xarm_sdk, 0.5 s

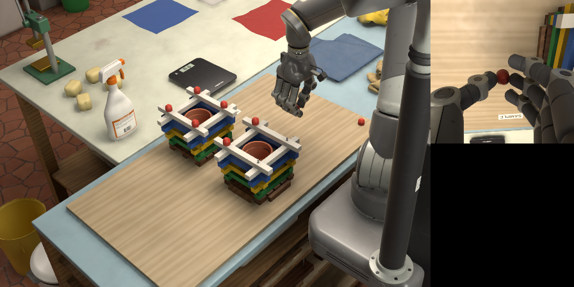R 488 -210 180, 1 3 -100, 11 99 3, 16, tips 0 -19 175, 30 17 177, 0 20 178, -30 16 177. Base. Camera -416 905 1244, 58 -50 -64, -70 -71 -9
arm.set_servo_cartesian([488.2, -210.2, 179.6, 178.0, 0.3, 173.9])
arm.set_gripper_position(92)
arm.move_thumb(0.0, -19.5, 174.9)
arm.move_index(30.3, 16.7, 176.7)
arm.move_middle(0.0, 20.3, 178.4)
arm.move_ring(-30.3, 15.8, 176.8)
base.move(0.0, 0.0, 0.0)

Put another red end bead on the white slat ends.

arm.set_servo_cartesian([433.0, -101.4, 212.9, 176.3, 0.1, 173.8])
arm.set_gripper_position(8)
arm.move_thumb(0.0, -14.7, 173.5)
arm.move_index(30.3, 17.0, 176.9)
arm.move_middle(0.0, 13.7, 176.4)
arm.move_ring(-30.3, 15.7, 176.9)
